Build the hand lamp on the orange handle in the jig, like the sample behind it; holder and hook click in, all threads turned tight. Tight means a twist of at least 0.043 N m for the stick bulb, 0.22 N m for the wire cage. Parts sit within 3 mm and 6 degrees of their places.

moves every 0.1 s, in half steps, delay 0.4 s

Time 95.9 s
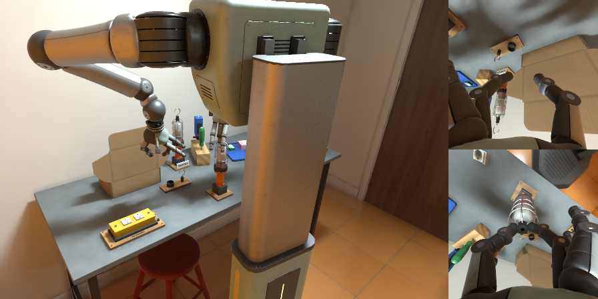C526 R502631537501600501462501407012t500483644i523578645m500513645r477578645e559528567 L439641520493591541402500482033t500527645i523397629m500475647r477398629e386537456

R503500499500616500500m500501500
R503502499500610500500t500499500e504506500
R503502499500568500500t500499500e497488501
R503498499500526500500t500498500m500502500
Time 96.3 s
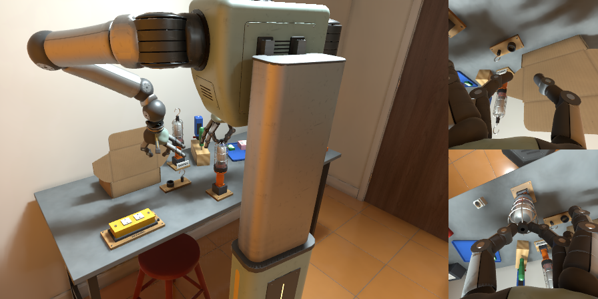C526 R502631537501600500405501469013t500483644i523578645m500514645r477578645e559529567 L439641520493591541402500483033t500527645i523397629m500475647r477398629e386537456

R501486498t500497500
R501474498e497478501
R503478499i500505498m500502500r500505498
Ri500515492m500503501r500513493
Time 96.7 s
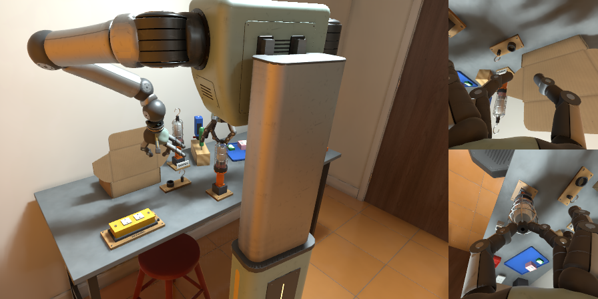C526 R502631537501600500405501532016t500481644i523578645m500515645r477578645e560529567 L439641520493591541402500482033t500527645i523397629m500475647r477398629e386537456

Rt500499501i500517491r500516491
Ri500516490r500515491
R501500498500492500500i500512491r500513491
R501498498500452500500i500506495m500501500r500509493
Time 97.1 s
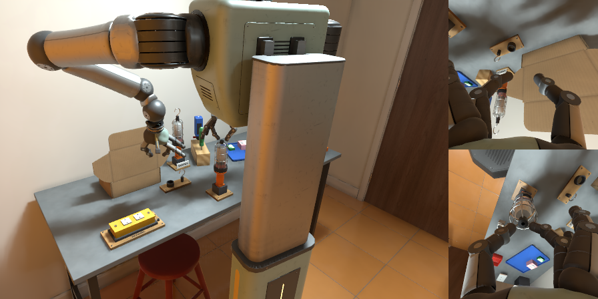C526 R502627537501600499405501532021t500479644i523580644m500517646r477580644e560525567 L439641520493591541402500483033t500527645i523397629m500475647r477398629e386537456

R502498497500412500500i500506494r500506495
R500498496500392500500i500504496e487480499
R502498497500388500500r500502498
R503498499500390500500i500502498
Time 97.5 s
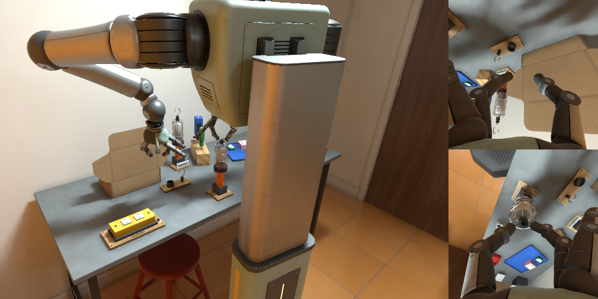C526 R502628537501600499403501526024t500478645i523597634m500519647r477598633e560525567 L438641520493591541402500483033t500527645i523397629m500475647r477398629e386537456

R502500497500390500500i500502498e488482498
R501498498500388500500r500502498
R503498499500390500500
R504500497500388500500
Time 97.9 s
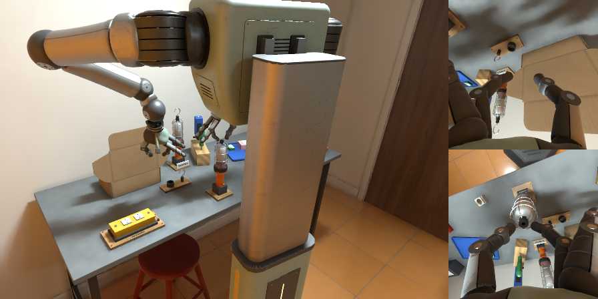C526 R502627537501600500415501447024t500478645i523597634m500520647r477602630e558522567 L438641520493591541402500482033t500527645i523397629m500475647r477398629e386537456

R502500497500386500500e490478497
R502498497500388500500
R503498499500388500500
R503498499500388500500e495480497
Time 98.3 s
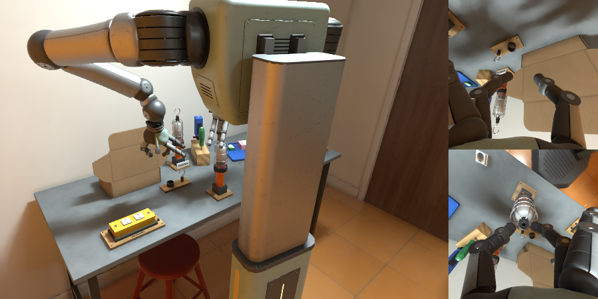C526 R502627537501600501482501402025t500478645i523596635m500520647r477600631e556518566 L438641520493591541402500482033t500527645i523397629m500475647r477398629e386537456

R503498499500388500500
R504498497500386500500
R501500498500388500500e510506503
R501500498500388500500
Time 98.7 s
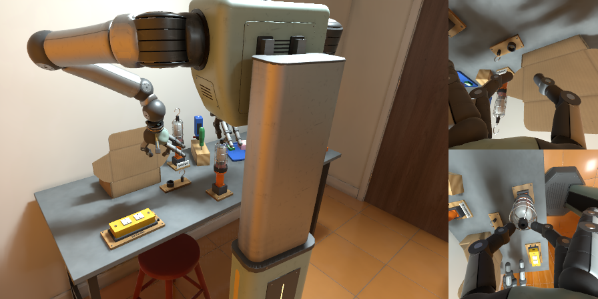C526 R502628536500600502562501422025t500478645i523596635m500520647r477600631e555514566 L438641520493591542402500483033t500527645i523397629m500475647r477398629e386537456

R503500499500388500500
R503498499500388500500e508502502
R503498499500388500500
R501498498500388500500e503502502
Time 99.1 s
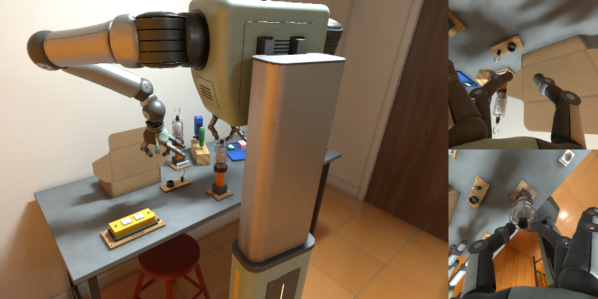C526 R502628536499600501600501496025t500478645i523596635m500520647r477600631e554511565 L438641520493591541402500483033t500527645i523397629m500475647r477398629e386537456

R501498498500388500500e503506502
R503500499500388500500
R500500500500392500500
R501498498500420500500
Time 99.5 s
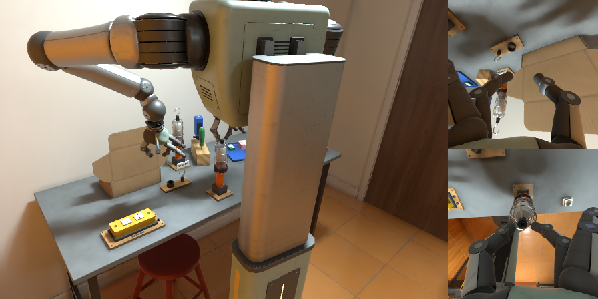C526 R502627537499600500569501572025t500478645i523596635m500520647r477600631e555512565 L439641520493591541402500483033t500527645i523397629m500475647r477398629e386537456

R502500497500452500500
R501510498500476500500
R502520501t500502500i500507494m500498500r500502498
R503520499t500505500m500495500
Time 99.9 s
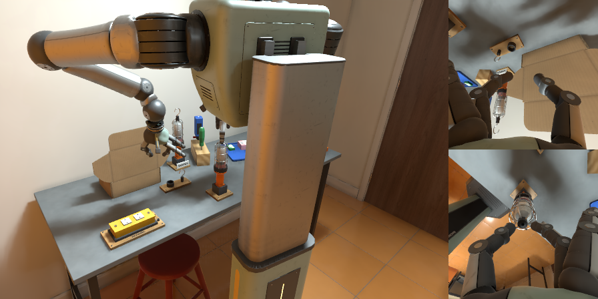C526 R502628537500600499497501600025t500478645i523596635m500520647r477600631e554511565 L439641520493591541402500483033t500527645i523397629m500475647r477398629e386537456

R504510497
R501502498t500505500m500495500
R501500498t500505498i500502498m500491496r500502498
Rt500512495i500499501m500479491r500499501
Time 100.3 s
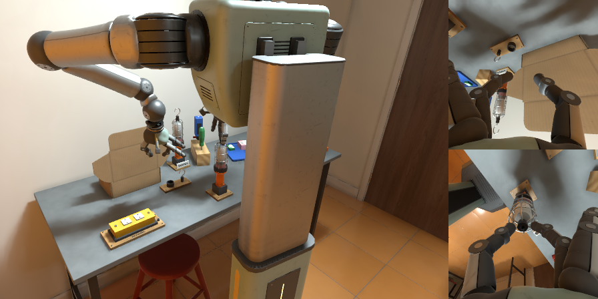C526 R502630537500600499480501598023t500479645i523597634m500520646r477600631e553511565 L438641520493591542402500483033t500527645i523397629m500475647r477398629e386537456

Rt500519491i500495504m500470484r500496503
Rt500519491i500493505r500494505
R503500499500514500500t500520491i500493505m500472486r500493505
R503500499500556500500t500519492i500493505r500493505
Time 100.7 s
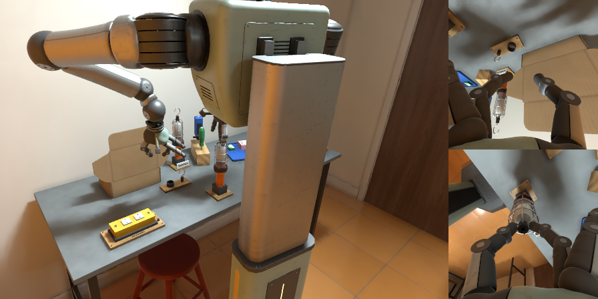C526 R502631536500600499481501598017t500482645i523600632m500517646r477599632e552513565 L439641520493591542402500483033t500527645i523397629m500475647r477398629e386537456

R504500497500596500500i500493504e513520505
R504500497502612501500i500493504r500494504
R503502499502610501500i500494504r500495503
R502502497500612500500i500493504e511524504
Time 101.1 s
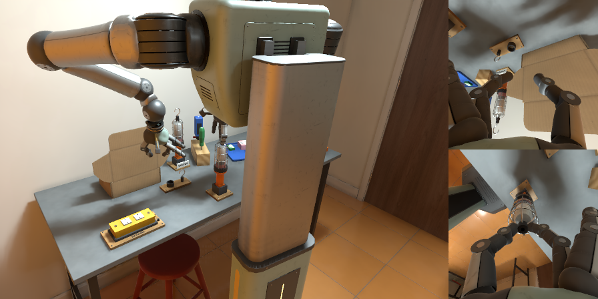C526 R502631537500600499490501599012t500484644i523593637m500513645r477593637e553513565 L438641520493591541402500483033t500527645i523397629m500475647r477398629e386537456

R504500497500614500500
R501502498500612500500i500498501r500497501
R501502498500612500500i500499500r500497501e506518501
R504502497500614500500
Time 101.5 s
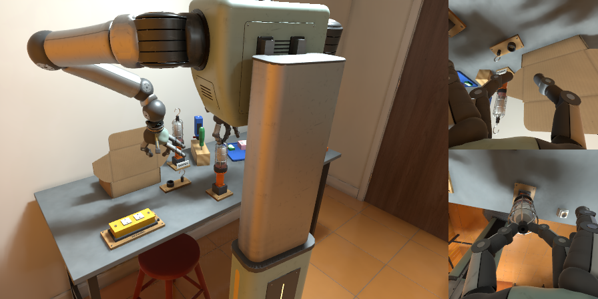C526 R502631537499600500566501575012t500484644i523586642m500513645r477587641e556517566 L439641520493591541402500482033t500527645i523397629m500475647r477398629e386537456

R502502497500612500500i500498500r500496502
R501502498500610500500i500497501r500495502
R501502498500614500500e502516501
R501502498500614500500
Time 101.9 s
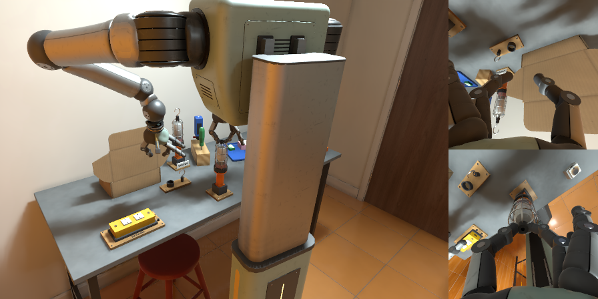C526 R502631536499600501600501499012t500484644i523581644m500513645r477583643e558522567 L438641520493591541402500482033t500527645i523397629m500475647r477398629e386537456

R501502498500612500500
R501502498500614500500
R501502498500612500500e497516498
R501502498500612500500e489496499
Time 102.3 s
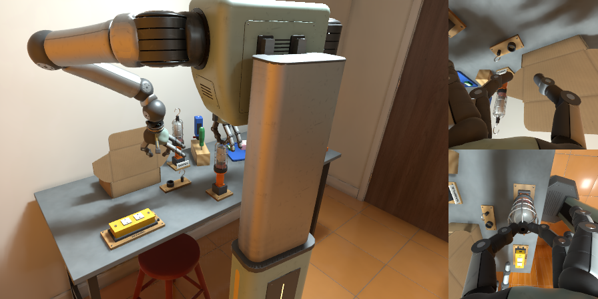C526 R502631536499600501566502425012t500484644i523579645m500513645r477578645e559526567 L439641520493591541402500483033t500527645i523397629m500475647r477398629e386537456

R501502498500610500500e489494499
R501502498500612500500
R501502498500612500500e502506501
R503502499500612500500e499492502
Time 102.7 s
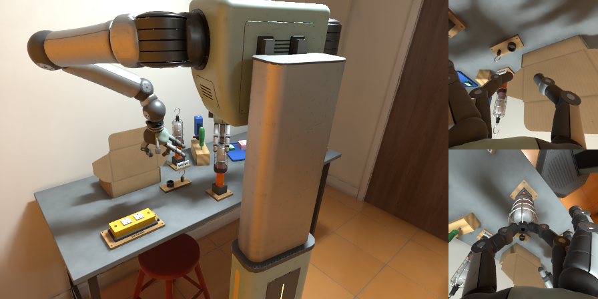C526 R502632536500600502486502401012t500484644i523578645m500513645r477578645e560530567 L439641520493591541402500483033t500527645i523397629m500475647r477398629e386537456

R503502499500612500500
R501502498499614502500e507512499
R503502499499604502500
R503502499500574500500
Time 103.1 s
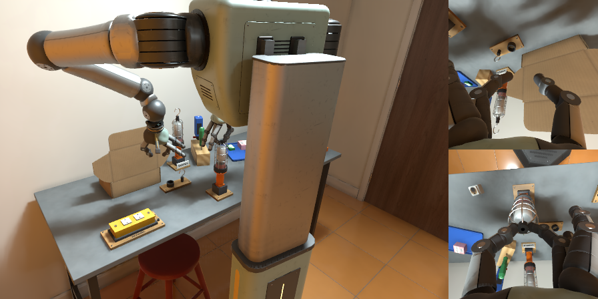C526 R502632536501600501417502444012t500484644i523578645m500513645r477578645e559530567 L439641520493591542402500483033t500527645i523397629m500475647r477398629e386537456

R501502498500544500500e496496500
R501502498500518500500
R501502498500504500500
hold
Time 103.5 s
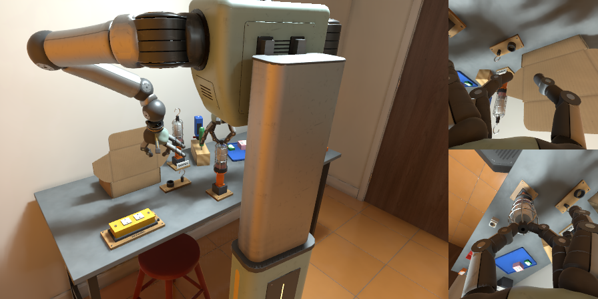C526 R502632536501600500402501520011t500484644i523578645m500513645r477578645e560531567 L438641520493591542402500482033t500527645i523397629m500475647r477398629e386537456

hold
R503502499500540500500
R503502499500574500500
R501500498500554500500
R501502498500520500500
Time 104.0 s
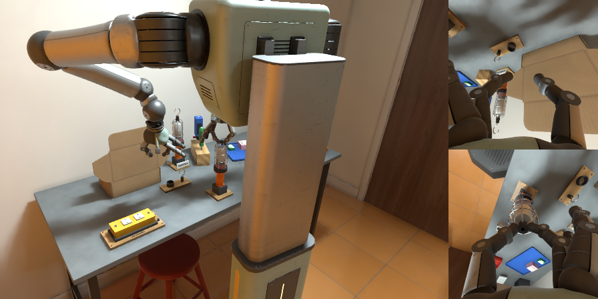C526 R502632536501600500405501533011t500484644i523578645m500513645r477578645e560530567 L438641520493591541402500482033t500527645i523397629m500475647r477398629e386537456

hold
hold
R503502499500530500500e500500500
R503502499500554500500
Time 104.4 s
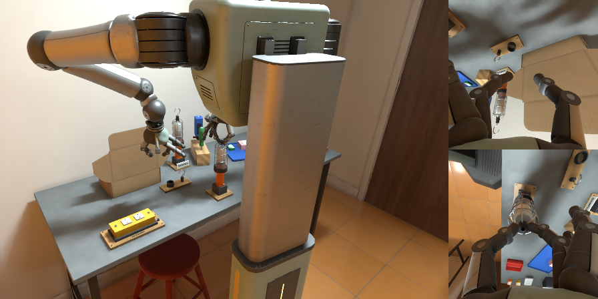C526 R502632537501600499422501563011t500484644i523578645m500513645r477578645e561532567 L439641520493591541402500483033t500527645i523397629m500475647r477398629e386537456

R503502499502540501500
R503502499
R503504499500504500500
hold
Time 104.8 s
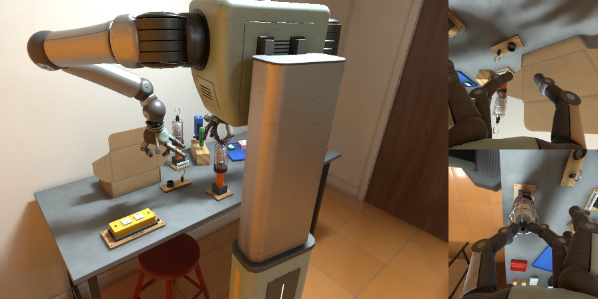C526 R502632537501600499429501570011t500484644i523578645m500513645r477578645e561532567 L439641520493591541402500483033t500527645i523397629m500475647r477398629e386537456

Rt500514494m500480491 L503500502
R503504499500496500500t500505498m500493497 L509512512500502500500e510502519
R503504499500490500500t500499500m500500501 L520526525500506500500
R503504499500492500500m500501500 L534546546499512502500
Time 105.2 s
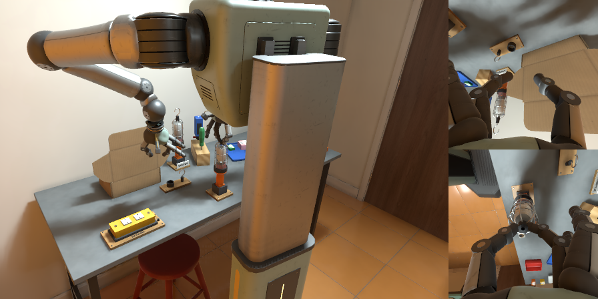C526 R502631537500600499442501581011t500484644i523578645m500513645r477578645e562533567 L439641520493591542402500483033t500527645i523397629m500475647r477398629e386537456

Rt500499500 L543562563497516501500
Rt500499500m500501500 L548570573498518499500
R503500499t500498500m500501500 L551574577500518500500e562546569
R510486503500496500500t500494501i500503499m500506501r500503499 L550572574500518500500e567544565
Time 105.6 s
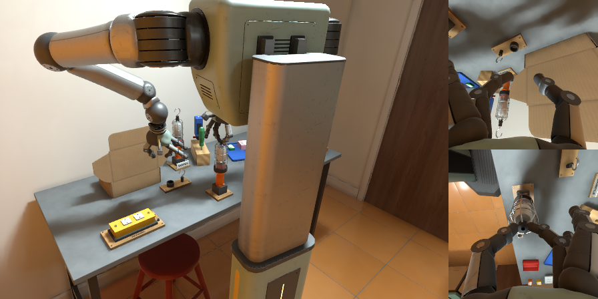C526 R502631536500600500438501578013t500483644i523578645m500514645r477578645e562532567 L441645524494591542401500486033t500527645i523397629m500475647r477398629e388539460

R524474511504490500500t500488501i500513493m500513501r500512493e519464504 L547566568500518500500e565542555
R553474528511476501500t500485501i500517491m500517501r500514492e541450505 L536550550500514500500e538524526
R581482543516464500500t500486501i500516490m500515501r500514492e572460502 L525532533501508498500e537526523
R598498550520458497500t500487500i500513491m500513500r500511493e592482496 L513514514
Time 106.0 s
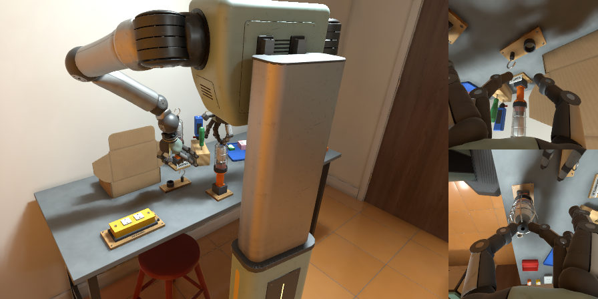C526 R502631537500600499437501578015t500482644i523578645m500515645r477578645e562532567 L452661540499591541400500499033t500527645i523397629m500475647r477398629e399548474

R608512556523454497500t500490500i500509493r500509494e604498490 L505504503e509504505
R606522560522454494500m500505500r500509493e615512479 L499500497502500501500
R603528558523456492500i500503497e618522470
R603532558524456490500 L499498497
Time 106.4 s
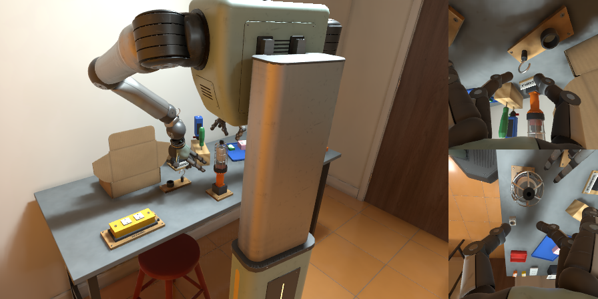C526 R515627545500600508423494564045t500468645i523595636m500531646r477592637e572524567 L459671551504591540400500508033t500527645i523397629m500475647r477398629e411556483

R601534557523454488500
R599534553524456486500i500503497e621530431
R588530547521460487500e608528423 L499498497
R567524535516470488500
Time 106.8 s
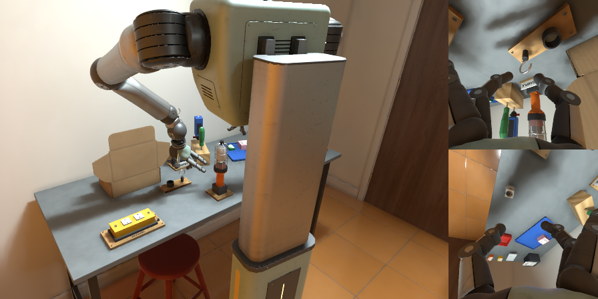C526 R539632558498597525406490533059t500461645i523601631m500537646r477601630e597526563 L459671551503591541400500508033t500527645i523397629m500475647r477398629e412556483

R544516524511480492500
R519506511506490497500
hold
hold
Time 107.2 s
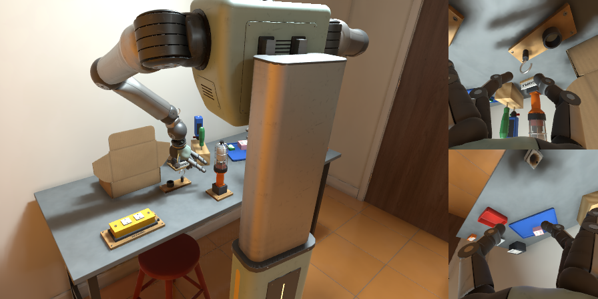C526 R560640570498592539400497502059t500460645i523600632m500537646r477602629e623531548 L459671551503591541400500508033t500527645i523397629m500475647r477398629e412556483

hold
hold
hold
R497498496
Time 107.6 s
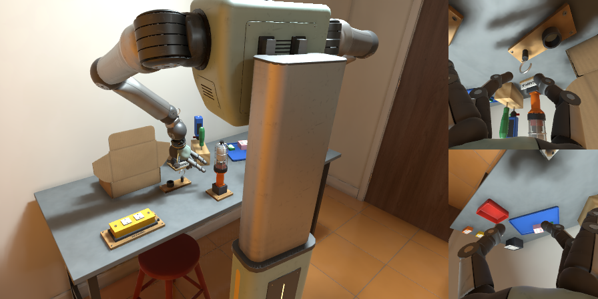C526 R564641573498591542400500495059t500460645i523600632m500537646r477602629e629532542 L459671551503591541400500508033t500527645i523397629m500475647r477398629e411556483

R496498495
hold
hold
hold
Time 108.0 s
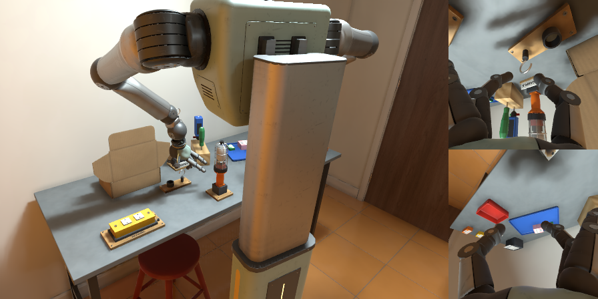C526 R564641573498591542400500495059t500460645i523600632m500537646r477602629e629532542 L459671551503591541400500508033t500527645i523397629m500475647r477398629e412556483

L498514503
L496532507t500498500m500502500
L498552508t500494500m500505500
L497562510
L500556509t500497499i500501501m500504499r500501501
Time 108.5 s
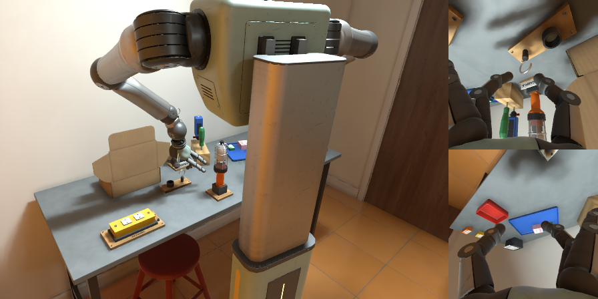C526 R563641572498591542400500495059t500460645i523600632m500537646r477602629e629532542 L459671551503591541400500508033t500527645i523397629m500475647r477398629e412556483

L500540509t500494498i500505504m500508498r500504504
L500520504500502500500t500497500i500500499m500502500r500499500
Lt500496501i500499499m500503501
Lt500497501m500502501
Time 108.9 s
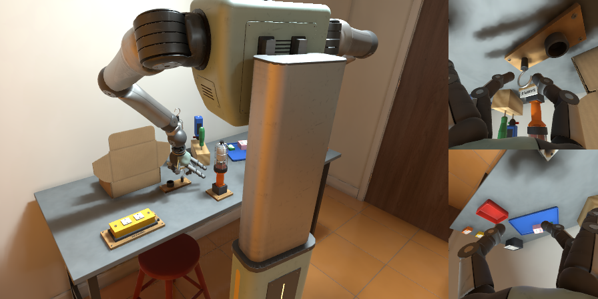C526 R563641572498591542400500495059t500460645i523600632m500537646r477602629e629532542 L458682553503591541400500508026t500523645i523397629m500479647r477398629e417563484

L497498496500498500500t500496500m500504500r500499499
Lt500495500m500505500
L499498497t500495500m500505500
Lt500499500m500501500
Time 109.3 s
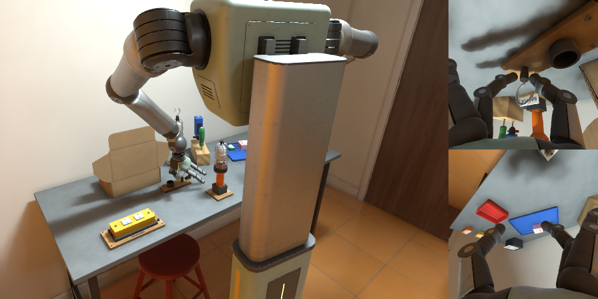C526 R563641572498591542400500495059t500460645i523600632m500537646r477602629e629532542 L458688555503591540400500508018t500519645i523399630m500483646r477398630e421568484

Lt500497499i500501501m500504498r500499499
Lt500494497i500506505m500509496r500502502
L501496498r500506505
L501486498t500493497i500506505m500510496r500508506
